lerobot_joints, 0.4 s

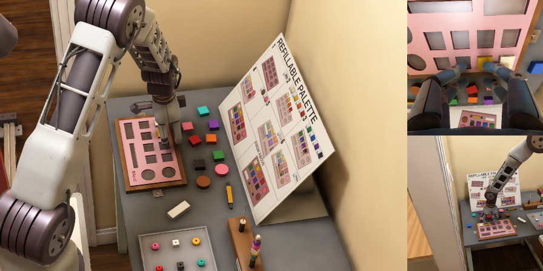R joints -53 43 108 -13 23 -25, 630 435 39, 13 3 -99, 1 100 3, 28, tips 18 -23 147, 18 21 144, -18 23 146, -18 -22 146. Torso joints 416. Base. Camera 373 -773 1401, 19 65 -74, 98 -21 6
{"j1.pos": -53.4, "j2.pos": 43.0, "j3.pos": 108.4, "j4.pos": -12.7, "j5.pos": 23.3, "j6.pos": -24.6, "grip.pos": 22, "thumb_x.pos": 18.4, "thumb_y.pos": -22.9, "thumb_z.pos": 146.6, "index_x.pos": 18.4, "index_y.pos": 21.4, "index_z.pos": 144.0, "middle_x.pos": -18.4, "middle_y.pos": 22.8, "middle_z.pos": 146.2, "ring_x.pos": -18.4, "ring_y.pos": -22.0, "ring_z.pos": 146.2, "t1.pos": 415.9, "forward.pos": 0.0, "left.pos": 0.0, "turn_left.pos": 0.0}

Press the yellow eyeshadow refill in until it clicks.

{"j1.pos": -51.6, "j2.pos": 42.2, "j3.pos": 105.7, "j4.pos": -12.2, "j5.pos": 28.0, "j6.pos": -26.3, "grip.pos": 28, "thumb_x.pos": 18.4, "thumb_y.pos": -23.9, "thumb_z.pos": 146.6, "index_x.pos": 18.4, "index_y.pos": 26.7, "index_z.pos": 150.0, "middle_x.pos": -18.4, "middle_y.pos": 24.8, "middle_z.pos": 146.2, "ring_x.pos": -18.4, "ring_y.pos": -24.0, "ring_z.pos": 146.2, "t1.pos": 415.6, "forward.pos": 0.0, "left.pos": -0.1, "turn_left.pos": 0.0}
